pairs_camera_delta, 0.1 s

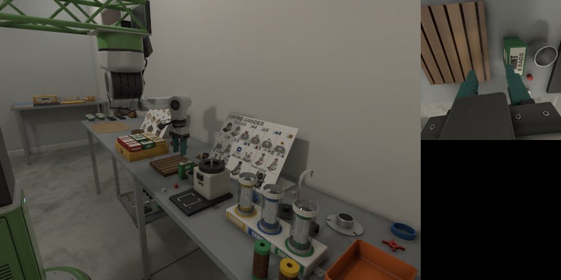R -146 53 1054, -2 95 30, 69 23 -69, 48. Base. Camera 483, 1 -95 -30

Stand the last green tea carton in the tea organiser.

position x=+26 y=+9 z=-28 rotation rx=-0.1 ry=+6.9 rz=+1.6 | base forward=+0 left=+0 turn_left=+0.0
